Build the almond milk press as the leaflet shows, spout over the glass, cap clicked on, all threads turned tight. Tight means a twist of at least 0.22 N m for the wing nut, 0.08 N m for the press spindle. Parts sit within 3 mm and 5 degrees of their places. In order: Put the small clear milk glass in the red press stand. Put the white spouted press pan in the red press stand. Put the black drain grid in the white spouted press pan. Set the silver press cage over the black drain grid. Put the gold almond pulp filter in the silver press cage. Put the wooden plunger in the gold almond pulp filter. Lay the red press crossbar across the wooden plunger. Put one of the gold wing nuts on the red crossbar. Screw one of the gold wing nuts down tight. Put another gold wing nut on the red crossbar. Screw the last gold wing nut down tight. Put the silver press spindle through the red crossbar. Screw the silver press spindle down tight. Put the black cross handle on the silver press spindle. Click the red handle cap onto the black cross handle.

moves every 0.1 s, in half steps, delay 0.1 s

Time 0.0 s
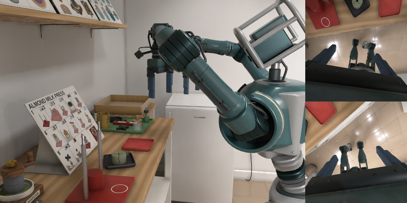C512 R546560577500600501554499584110e611517611 L509550508501600500554500584110e517507434

hold
R500494500 L500494500
R500482500e500482500 L500480500e500482500
R500466500e500464500 L500464500e500464500
R500454500e500456500 L500454500e500456500
R500450500e498456499 L500452500e502456501
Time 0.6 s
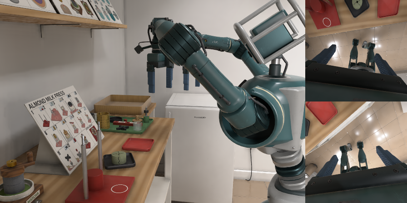C512 R546554577500600501554499584110e611513611 L509544508501600500554500584110e517503434

R500454500e498458499 L500454500e502458501
R500462500e500460500 L500464500e500460500
R500478500e500468503 L500480500e497468497
L500494500
R500502500
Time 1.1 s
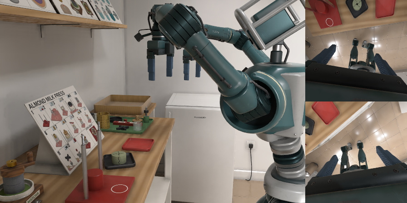C512 R546544577500600501554499584110e611502611 L509534508501600500554500584110e517492434

hold
hold
hold
B500500502
B500498507
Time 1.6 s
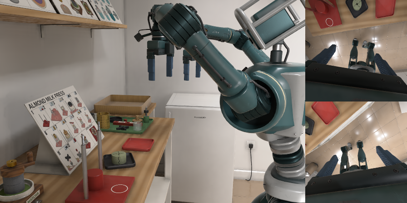C512 R546545577500600500554499584110e611501611 L509534508501600500554500584110e517492434

B500496513
B500494521
B500492528
B499490535
B499488542
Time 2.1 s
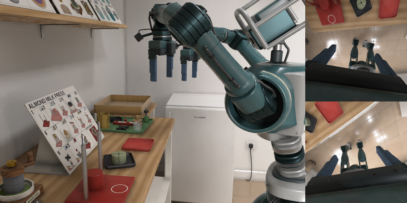C512 R542545574500600501548499588110e605501613 L510534502501600500548500588110e523492430

B500487548
B500485554
B500483559
B500482563
B500481568
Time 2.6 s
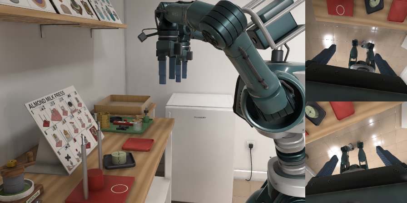C512 R531545565500600501529499596110e587501616 L515534489501600500529499596110e541492421

B500480572
B500479575
B501479578
B501478580
B500477582
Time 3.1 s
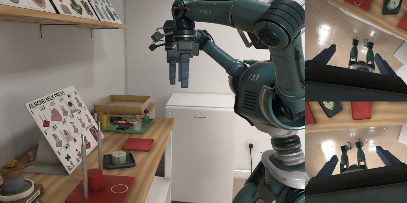C512 R520545550500600501500499600110e559501614 L526534472501600501500499600110e570492414

B500477582
B500478581
B501478581
B501478580
B500478577
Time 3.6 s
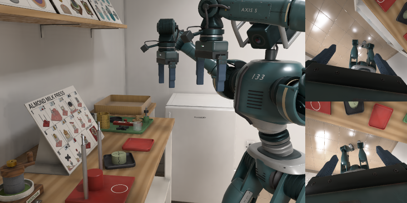C512 R513545529500600501469499595110e530501603 L544534457500600501469499595110e603492416

B500478576
B500480573
B500481569
B500482565
B500483560
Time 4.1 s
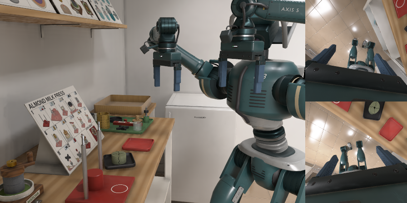C512 R513545511500600501444499583110e508501586 L562534450500600501444499583110e631492427

B500485556
B500486549
B500488543
B500490536
B499492530
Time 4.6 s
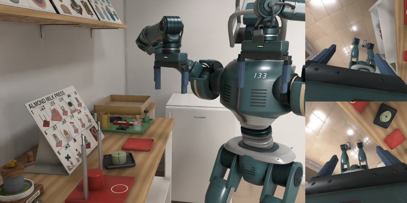C512 R516545498500600500429499570110e496501570 L576534448500600501429500570110e649492440

B499494523
B500496516
B500497508
hold
hold
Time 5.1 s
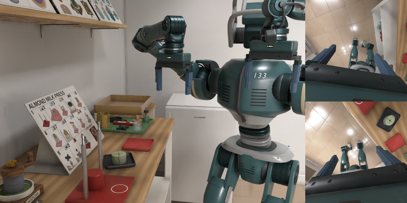C512 R517545494500600500424499565110e492501563 L581534448500600501424500565110e655492445

hold
hold
hold
hold
R495506515500504500460
R491512532500508500460
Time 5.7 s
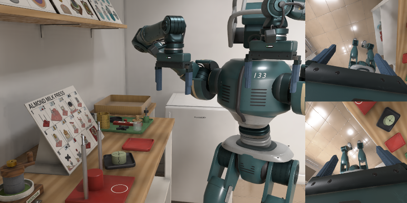C512 R517545494500600500425499566110e492501563 L581534448500600501424500565110e655492445

R483522557498514499460
R474530578500522500467
R471534591500524500500e484532592
R471534591501524498500e488538596
R473534593501526498500e491548596
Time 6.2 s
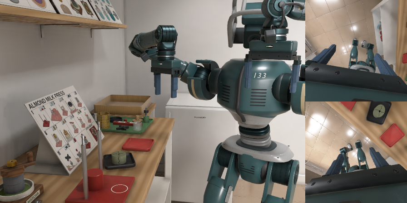C512 R511552514500600499437500578070e488508581 L581534448500600501424500565110e655492445

R471536594502526501500e497558595
R468536594502524501500e505564595
R470536593503524500500
R471536594500526500500
R470536596500526500500
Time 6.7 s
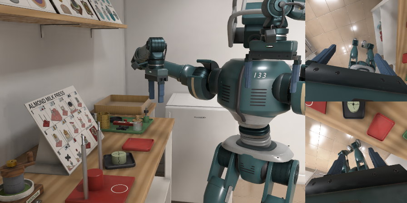C512 R504563539500600500458500591068e488525608 L581534448500600501424499565110e655492445

R468534594503524500500
R471534589503524500500
R479526564502518501500e539560550
R486516541502510501500e531524535
R489510531503508500500e526506528
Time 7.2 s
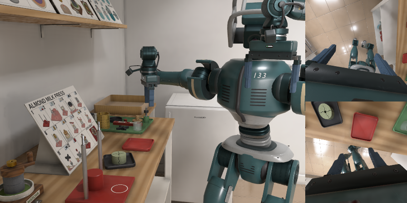C512 R497571561500600499477501597068e498549628 L581534448500600501424500565110e655492445

R491510529502508501500e527506526
R489510531500508500500
R491512532500508500500
R485520548500512500500e548514533
R476530574500520500500e579508552
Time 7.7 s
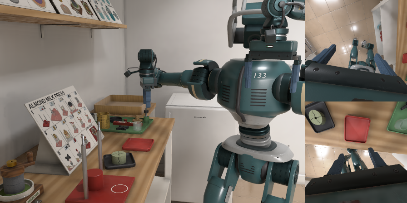C512 R494574570500600500485500599068e506552635 L581534448500600501424500565110e655492446

R471534591500524500500e598494558
R471536594500526500500e603482555
R471536591502526501500e594466542
R470536593502526501500e587450531
R470534593502524501500e577446521
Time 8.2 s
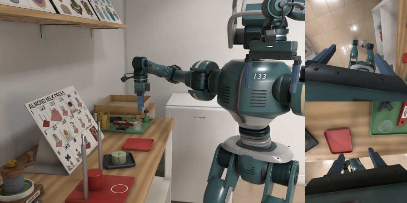C512 R486584595501600500509500600068e531549649 L581534448500600501424500565110e655492446

R473534593500524500500e556468512
R472536590500524500500e539500507
R471534589500524503500
R478528571502520501500
R486518546500514500500
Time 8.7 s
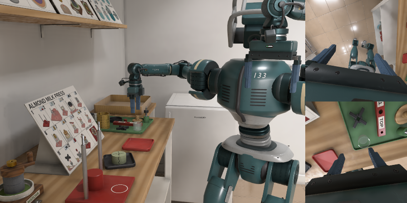C512 R479594621500600500531500595068e546543652 L581534448500600501424500565110e655492445

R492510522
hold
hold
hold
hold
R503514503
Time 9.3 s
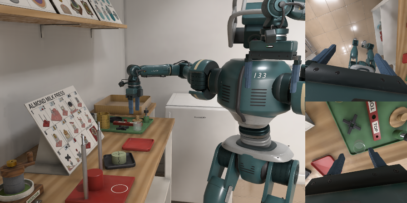C512 R478596625500600500535500594068e547543653 L581534448500600501424500565110e655492445

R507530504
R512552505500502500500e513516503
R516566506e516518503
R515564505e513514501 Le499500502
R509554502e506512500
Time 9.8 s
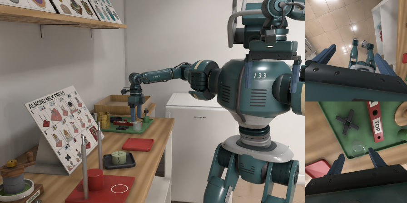C512 R481608626500600500536500593068e549545653 L581534448500600501424500565110e655492446

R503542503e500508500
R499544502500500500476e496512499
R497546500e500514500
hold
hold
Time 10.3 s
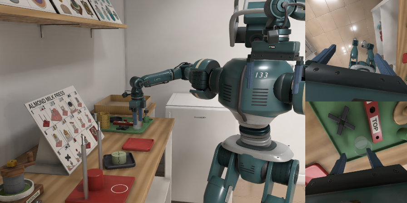C512 R482611628502600506536494593053e549545653 L582535447500600501424499565110e655491445

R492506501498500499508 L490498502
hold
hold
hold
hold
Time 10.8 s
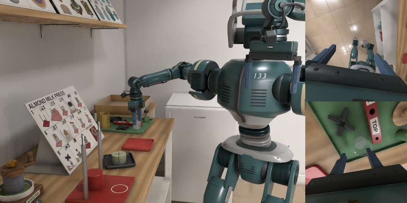C512 R481611628504600507536492593057e547544653 L581535447500600501424499565110e655492446

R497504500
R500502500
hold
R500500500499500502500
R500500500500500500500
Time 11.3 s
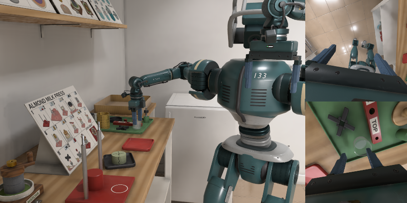C512 R482611628503600506536493593057e548544653 L581534448500600501424500565110e655492446

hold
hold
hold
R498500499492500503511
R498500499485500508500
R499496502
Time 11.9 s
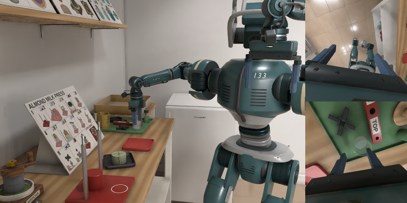C512 R481611628502600504536496593059e549544653 L581534448500600501424500565110e655492446

R498492506
R494490519
R495492530
R495496530
R497498521
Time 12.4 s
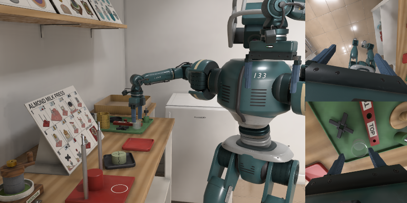C512 R481609631499600500536500593068e552545653 L581534448500600501424500565110e655492446

R498500511
hold
hold
R500508497e499508502
R500516494e497512497
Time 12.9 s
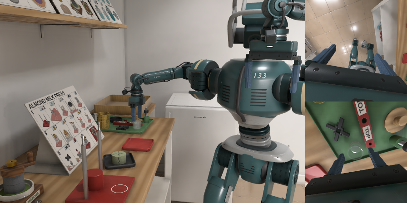C512 R480608634499600500536501593068e552544653 L581534448500600501424500565110e655492446

R500524494
R500530497
R500528500 L500502500
R500520500
R500510500
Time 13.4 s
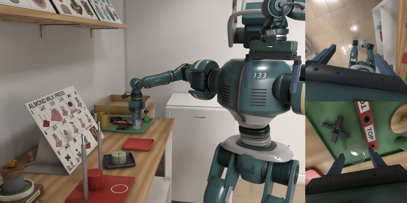C512 R480615634500600500536500593068e551547653 L581534448500600501424500565110e655492446

hold
hold
R500500500500500500476
hold
hold
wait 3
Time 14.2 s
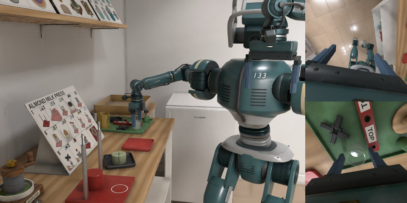C512 R480616634500600500536500593064e551547653 L581534448500600501424500565110e655492446

hold
hold
hold
hold
R500488497
R499474489
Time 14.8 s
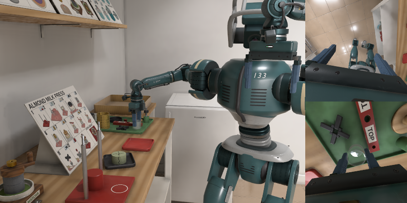C512 R480616633500600500536500593047e551547653 L581534448500600501424500565110e655492446

R500466463e494494500
R499462433e480498499
R498466411e467498498
R497474402e456498496
R497480400498498499500e441498491
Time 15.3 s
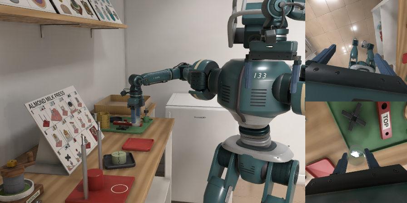C512 R480607617499600500536500593047e547545653 L581535448500600501424500565110e655492446

R497480397e434498488
R498482398e428500482
R498482398e423502476
R497486397e417502468
R497490397500498500500e412500461
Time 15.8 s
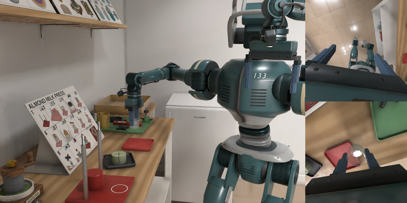C512 R479602589499600500536500593047e529545648 L581534448500600501424500565110e655492446

R497492397e410500451
R498494395e412500442
R497494397e416500435
R498496395
R497496397498498499500
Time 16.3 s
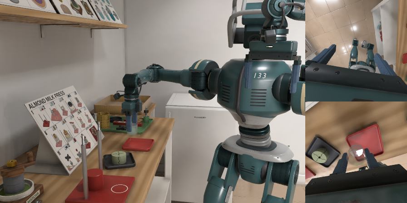C512 R478600560499600500535500594047e504545633 L581534448500600501424500565110e655492446

R498496395
R497498397
R497498397
R497496397
R497496397e463494402
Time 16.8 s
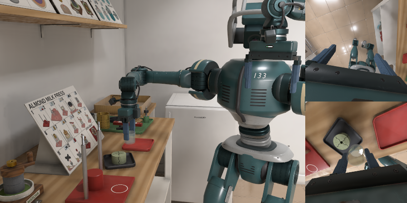C512 R477599531500600500534500594047e485545608 L581534448500600501424500565110e655492446

R498496395e471492399 Le501498498
R498496395499498502500e480496398
R497496397e487500399
R497496397e496494398
R497496397e503494399
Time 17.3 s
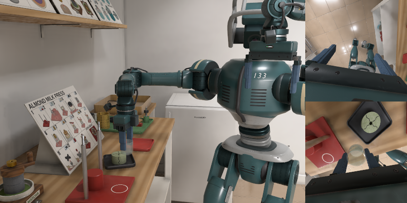C512 R476598502500600500534500594047e478544580 L581534448500600501424500565110e655492446

R497498397497498500500
R496504398
R496510401
R497522415
R497534436
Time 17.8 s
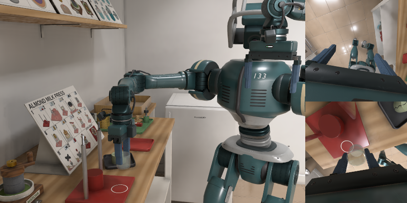C512 R475600474500600499533501594047e482544551 L581534448500600501424500565110e655492446

R496540465
R496534489
R497520500500500500500
hold
R500500500
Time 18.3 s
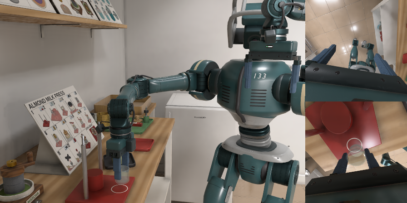C512 R475608467499600499533501594047e486548542 L581534448500600501424500565110e655492446

hold
R498500499
R496508499
R493516499
R489518498
R489518498
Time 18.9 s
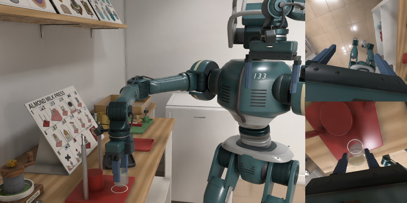C512 R474610467499600500533501595047e486549541 L581535448500600501424500565110e655492446

R493514499
R497510500
R500508500
R500508500
R500506500
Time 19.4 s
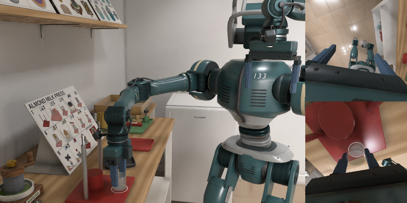C512 R472613467499600499533501595047e487551540 L581534448500600501424500565110e655492446

hold
hold
R500500500501500498515
hold
hold
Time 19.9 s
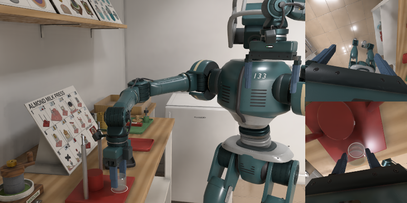C512 R472614467500600500533500595056e487551540 L581534448500600501424500565110e655492446

hold
R500498500
R500484500
R503466503
R511444512
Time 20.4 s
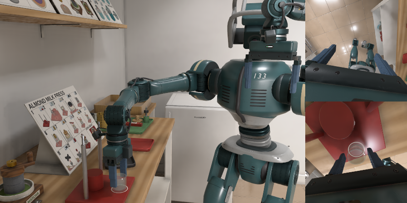C512 R473611467500600500533500595062e487551540 L581535448500600501424500565110e655492446

R519432527
R529438546
R533456566
R516472583
R494482595500500500500
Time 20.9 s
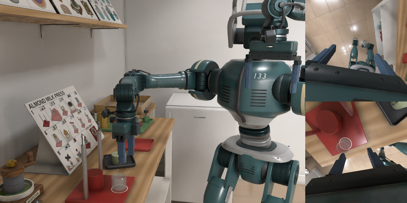C512 R479596479500600500533501595062e482544552 L581535448500600501424500565110e655492446

R478490602
R468496602
R465496602
R465496602
R463496600e513494596
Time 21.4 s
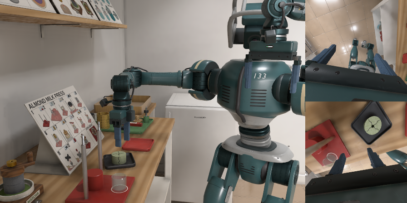C512 R472594507500600499533501594062e478543579 L581535448500600501424499565110e655492446

R465496599
R465494599
R463494600
R465494599
R465496602
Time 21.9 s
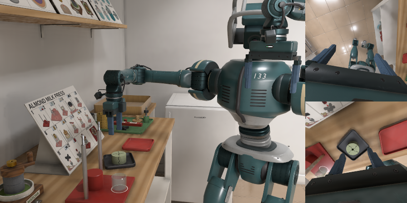C512 R462592535500600499533501594062e483543604 L581534448500600501424500565110e655492446

R465496599502500501500
R465494599
R466494597
R468496592
R476496567
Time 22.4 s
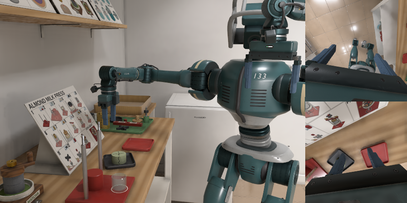C512 R453591562500600500533500595062e494545622 L581534448500600501424500565110e655492446

R485498542
R491500519
R498500506
hold
hold
B499498500
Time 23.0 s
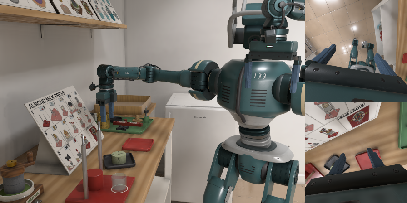C512 R450591570500600500533500595062e498545627 L581534448500600501424500565110e655492446

B496494500
B492488500
B487481500
B484476500
B481471500
